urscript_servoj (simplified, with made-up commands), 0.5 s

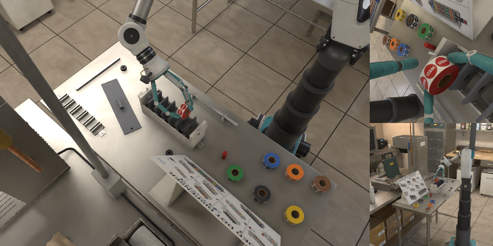R joints -16 85 -20 88 -35 60 -114, 401 -372 170, 15 75 -64, -12 -63 -77, 54, tips 0 -29 197, 33 14 199, -32 13 199. Torso joints 537. Base. Camera 855 -137 998, -43 -22 -88, -48 87 1
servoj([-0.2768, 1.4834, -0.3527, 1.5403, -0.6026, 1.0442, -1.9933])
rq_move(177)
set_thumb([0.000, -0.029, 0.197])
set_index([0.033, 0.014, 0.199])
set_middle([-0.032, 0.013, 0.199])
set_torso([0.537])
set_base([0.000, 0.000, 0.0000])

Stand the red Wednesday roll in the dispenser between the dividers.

servoj([-0.1815, 1.4148, -0.3818, 1.4532, -0.6824, 1.1217, -1.9700])
rq_move(198)
set_index([0.022, 0.012, 0.197])
set_middle([-0.021, 0.012, 0.197])
set_base([0.000, 0.000, -0.0002])
